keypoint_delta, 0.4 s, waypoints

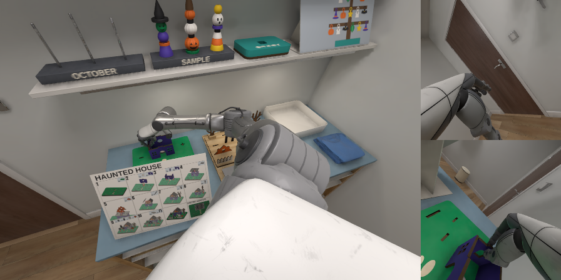R -338 669 585, -19 97 17, -94 -12 -33, 0, tips 17 40 134, 18 60 136, 7 49 68, -11 46 60. L -583 528 -134, -39 89 25, 75 46 -47, 104, tips 9 10 133, 25 -112 135, 6 -113 135, -11 -113 131. Base. Head -58 47. Camera 1570, 0 73 68, 100 0 0

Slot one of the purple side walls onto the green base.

R500499500505500502495499499t499494500i499507500m500500501r500499503 L500500500 B500500500
